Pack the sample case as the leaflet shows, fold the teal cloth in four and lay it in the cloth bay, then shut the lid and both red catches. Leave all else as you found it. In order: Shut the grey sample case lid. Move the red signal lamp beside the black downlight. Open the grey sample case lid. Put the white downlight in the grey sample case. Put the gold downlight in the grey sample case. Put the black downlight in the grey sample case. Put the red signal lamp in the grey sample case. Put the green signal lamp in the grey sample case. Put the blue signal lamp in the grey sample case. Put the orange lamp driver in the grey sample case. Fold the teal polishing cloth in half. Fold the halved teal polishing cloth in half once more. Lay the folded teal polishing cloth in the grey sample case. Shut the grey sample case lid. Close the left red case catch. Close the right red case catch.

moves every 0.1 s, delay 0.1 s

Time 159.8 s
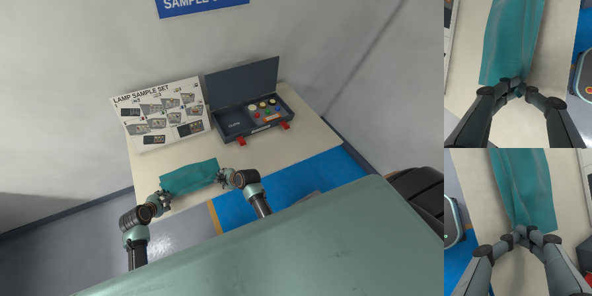C557 R499695333458584536484455588000t500496645i512504647m488508646e550628239 L440695310511583555545545423000t500509646i512496648m488493646e461628206 E480557

Rt500511494i500491496m500493497 Lt500493497i500506497m500501499
Rt500494499i500507500m500507500 L501499498t500503499i500495499m500493501
R501499498t500475500i500524500m500522501 Lt500514500i500482499m500484501
Rt500471500i500525500m500527501 Lt500518500i500478499m500482501
Rt500473501i500526500 L500498499t500516500
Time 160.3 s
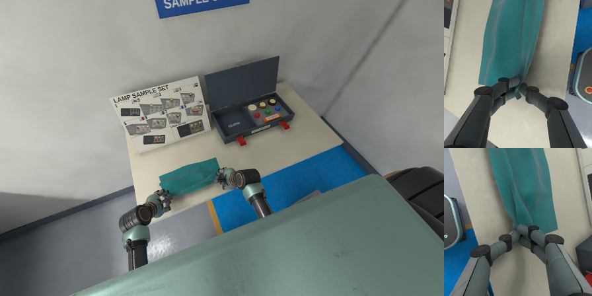C557 R499695333458584536484455588004t500490645i512510647m488513646e550628239 L440695310511583555545545423004t500512645i512493647m488488646e461628206 E480557

R501498499t500486500 L501498498t500508500
R501499498t500492500i500508500 L501498498
Rt500493500
R502496495499500501500i500501500 L501495496501500499500
R505487489499500504500t500494501 L502488490501500497500
